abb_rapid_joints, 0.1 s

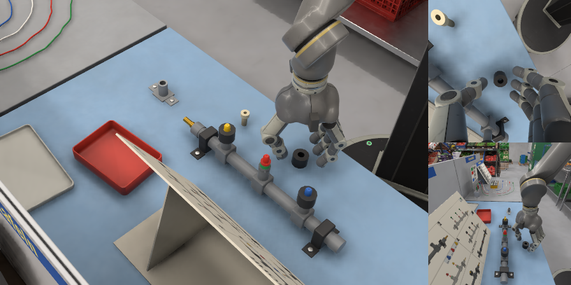R joints 56 48 29 105 -44 46 -141, 501 -273 45, -3 6 -100, -52 85 7, 49, tips 0 -38 176, 30 35 178, 0 34 178, -30 35 178. Torso joints 856. Camera 1212 -143 865, -60 -27 -76, -43 90 3
MoveAbsJ [55.6,47.8,29.0,104.8,-43.7,45.8,-141.5], vmax, fine, tool0;
g_MoveTo 48.8;
Set_thumb [0.0,-37.7,175.9];
Set_index [30.3,34.6,178.4];
Set_middle [0.0,34.4,178.3];
Set_ring [-30.3,35.1,178.2];
Set_torso [855.5];

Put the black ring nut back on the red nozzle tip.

MoveAbsJ [55.0,49.3,28.2,104.5,-44.2,44.2,-140.4], vmax, fine, tool0;
g_MoveTo 27.2;
Set_thumb [0.0,-25.7,175.9];
Set_index [30.3,21.6,178.4];
Set_middle [0.0,21.4,178.3];
Set_ring [-30.3,23.1,178.2];
